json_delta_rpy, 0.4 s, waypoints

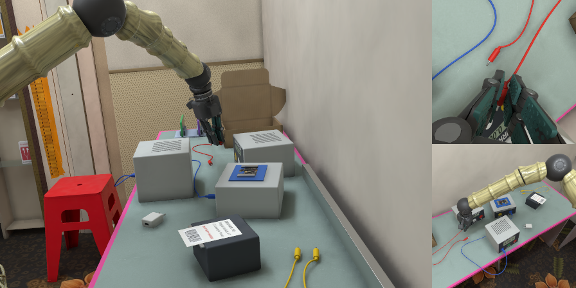R 902 -22 861, 23 5 -97, 97 12 23, 11. Base. Camera 317 -1342 1244, 39 88 -27, 90 -42 -8

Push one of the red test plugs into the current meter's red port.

{"arm": {"position": {"x": -34.1, "y": -80.3, "z": 11.9}, "rotation": {"roll": -10.4, "pitch": -1.6, "yaw": 36.4}, "grip": 0.00}}
